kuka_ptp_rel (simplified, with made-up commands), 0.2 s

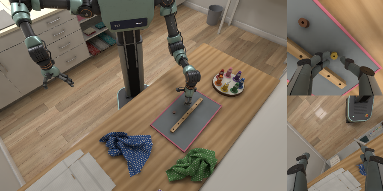R joints -19 111 112 -78 65 112, 415 -456 271, 0 0 -100, 0 100 0, 126, tips 0 -75 146, 12 74 147, -12 74 147. L joints 15 12 86 12 -102 -13, 499 311 43, 0 0 -100, -98 21 0, 24, tips 0 21 146, 12 -20 147, -12 -20 147. Torso joints 808. Base. Camera 1172 -56 1056, -60 7 -80, 16 99 -3

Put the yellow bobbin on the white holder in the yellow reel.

L: PTP_REL {A1 -0.12, A2 -0.33, A3 -1.52, A4 -0.39, A5 1.61, A6 -0.29}
L: GRIP(16.2)
L: SET_thumb({thumb_x 0.0, thumb_y -4.5, thumb_z 0.0})
L: SET_index({index_x 0.0, index_y 4.6, index_z 0.0})
L: SET_middle({middle_x 0.0, middle_y 4.2, middle_z 0.0})
